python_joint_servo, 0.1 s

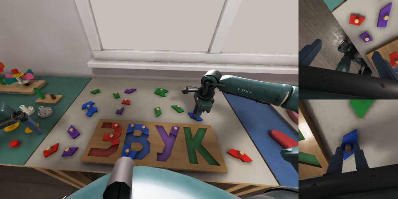R joints 70 64 -82 104 -101 83 -34, 436 -325 31, 0 -1 -100, 96 -28 1, 24. L joints 97 83 -88 126 -84 97 -108, 337 347 169, -1 0 -100, 48 -88 0, 110. Torso joints 296. Base. Camera 110 -15 489, 71 -14 -69, -19 -98 0
right.servo_j([1.227, 1.119, -1.433, 1.814, -1.765, 1.440, -0.588])
right.gripper.move(0.024)
left.servo_j([1.695, 1.449, -1.535, 2.191, -1.464, 1.697, -1.888])
left.gripper.move(0.110)
torso.move(0.296)
base.move(0.000, 0.000, 0.000)

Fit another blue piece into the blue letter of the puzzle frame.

right.servo_j([1.209, 1.112, -1.440, 1.805, -1.780, 1.418, -0.586])
